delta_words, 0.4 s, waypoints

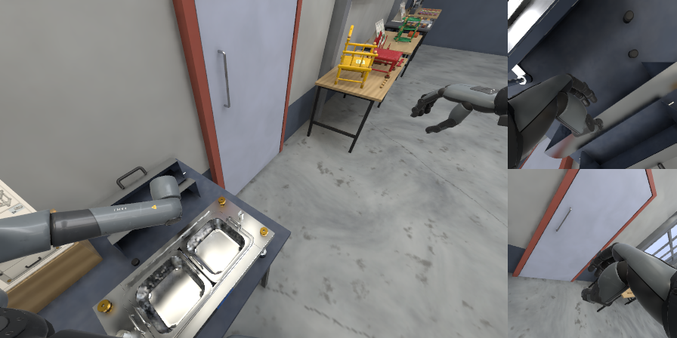R 455 287 463, -12 93 36, -33 -38 87, 36, tips 17 20 123, 26 73 124, 6 72 124, -15 73 121. L -350 647 412, -66 54 52, -42 -84 34, 36, tips 17 -22 123, 26 -73 124, 6 -76 124, -15 -77 121. Base. Camera 777, 0 71 70, 100 0 0

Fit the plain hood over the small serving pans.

R down 1 away 1 close 1t500500500i500500500m500500500r500499500 L down 8 tipaway 0 open 6t500505500i500497500m500500500r500500500 B500500500
